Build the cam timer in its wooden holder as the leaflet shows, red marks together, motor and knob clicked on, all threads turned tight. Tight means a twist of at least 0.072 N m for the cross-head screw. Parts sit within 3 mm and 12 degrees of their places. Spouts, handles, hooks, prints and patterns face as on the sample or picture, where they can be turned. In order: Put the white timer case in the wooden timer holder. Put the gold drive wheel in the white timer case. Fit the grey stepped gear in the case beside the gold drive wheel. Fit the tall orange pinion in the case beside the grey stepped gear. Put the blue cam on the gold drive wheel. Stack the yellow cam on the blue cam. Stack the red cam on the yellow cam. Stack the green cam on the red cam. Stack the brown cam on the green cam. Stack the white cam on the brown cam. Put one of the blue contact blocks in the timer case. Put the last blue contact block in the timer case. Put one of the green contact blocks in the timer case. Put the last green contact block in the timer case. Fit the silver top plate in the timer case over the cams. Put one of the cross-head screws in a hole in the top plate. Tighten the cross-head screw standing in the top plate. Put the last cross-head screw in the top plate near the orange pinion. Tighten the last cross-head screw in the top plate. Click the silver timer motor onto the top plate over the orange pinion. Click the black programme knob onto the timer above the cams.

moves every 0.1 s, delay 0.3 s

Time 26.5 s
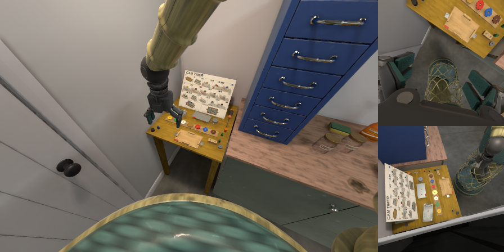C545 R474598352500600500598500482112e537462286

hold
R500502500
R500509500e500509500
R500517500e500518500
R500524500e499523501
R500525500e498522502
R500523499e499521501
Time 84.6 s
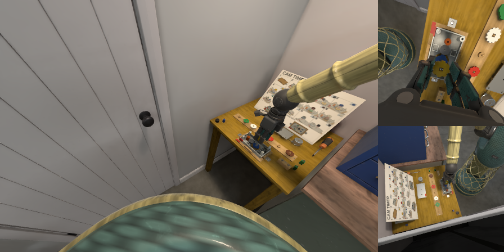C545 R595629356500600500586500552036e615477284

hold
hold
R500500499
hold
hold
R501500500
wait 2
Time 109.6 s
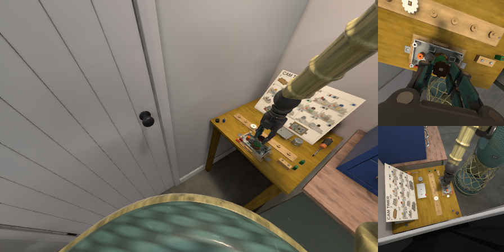C545 R596629356501600500552499415035e581469295

hold
hold
R501499499
hold
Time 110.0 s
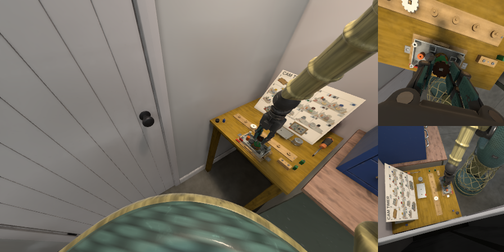C545 R595629356500600500552500415035e581469295

R500500500
hold
hold
hold
R499504500
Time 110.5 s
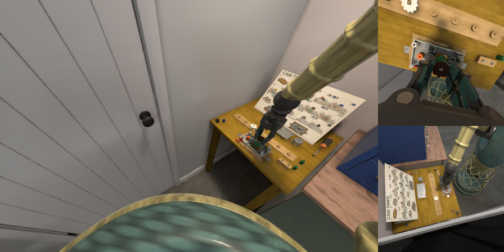C545 R596629356500600500552500415035e581469295

R498510500500499499500
R498516501
R499519500
R500516500
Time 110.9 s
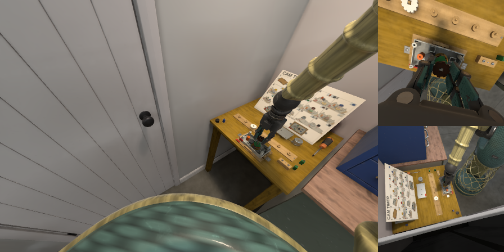C545 R595631356501600500552499415035e581470297

R500512499
R499508500
R499507500
hold
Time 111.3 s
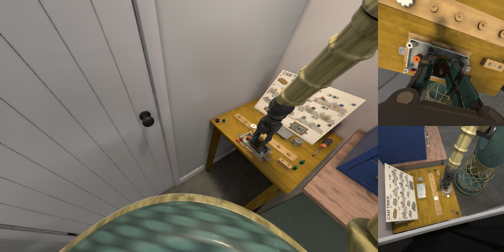C545 R595638356501600500553499415035e581474302

R500501500
hold
hold
hold
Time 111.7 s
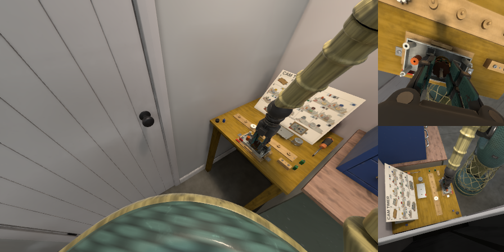C545 R595640356501600500553499415035e581475304

R499500500500500500510
R500500500500500500506
hold
hold
R500497500
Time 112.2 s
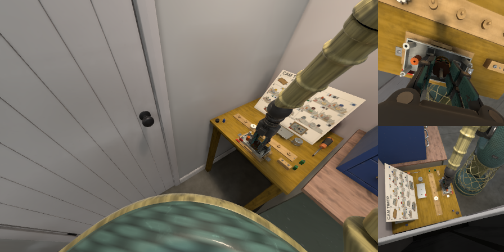C545 R595640356501600500553499415045e581475304

R499493500
R499485500
R500476499e501486480
R502472507e502487481
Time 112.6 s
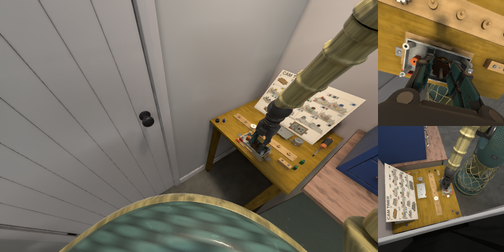C545 R595640356501600500553499415042e581474303

R506475521e502494491
R508487535e503505506
R511501543e507516520
R513511545500500501505e509523528
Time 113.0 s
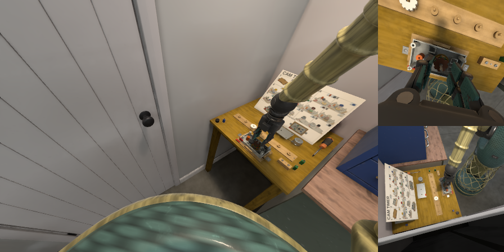C545 R596630358501600500553499415042e581470297

R513515544e509525530
R511517541501501500500e508526529
R510517538
R509518534
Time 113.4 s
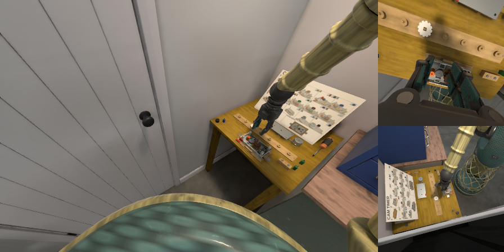C545 R601630376500600499553499415047e585479307

R507518528
R504517519
R501513509
R500508502
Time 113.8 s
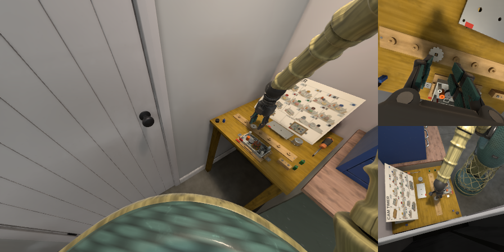C545 R606639393500600499552499415047e588490318

R500503500
hold
hold
hold
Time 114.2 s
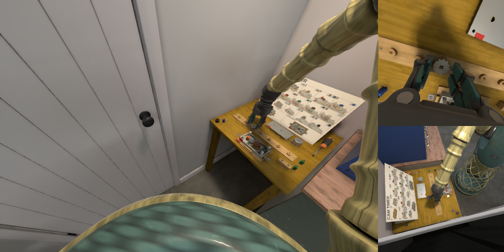C545 R606643396500600500552500415047e588493321

hold
R501502499
R501505499
R500507499
R499507500
hold
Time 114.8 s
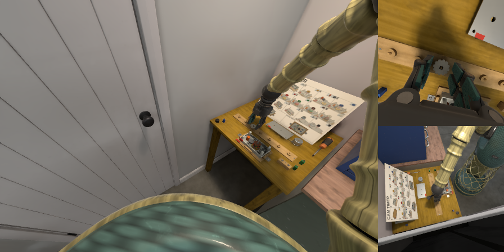C545 R606644395501600500552500415047e589494321

R500501500
R500500500500500500485
hold
hold
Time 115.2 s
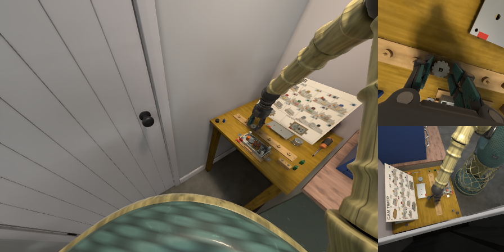C545 R606646395500600500552500415047e589495322

hold
R500499499
R500494499500500500494
R500489498
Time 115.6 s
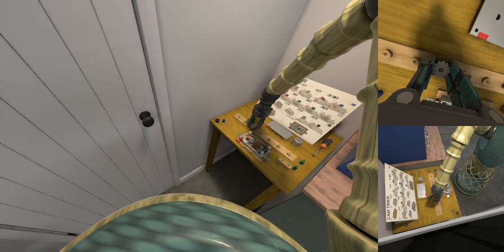C545 R606646395500600500552500415036e589495322

R497482492
R494476482
R491473470
R488475460
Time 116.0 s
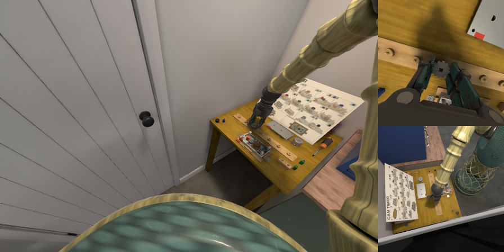C545 R606642394500600500552500415035e588492319

R487477456
R488479455e495471466
R489483456
R489487458
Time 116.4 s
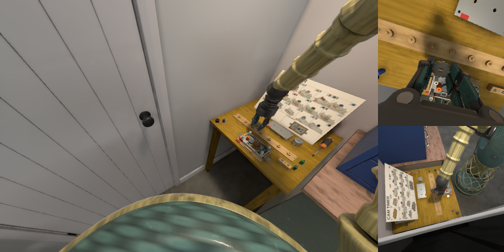C545 R601631378501600501552500415035e584478307

R490495463
R492504470
R495510482
R498510494
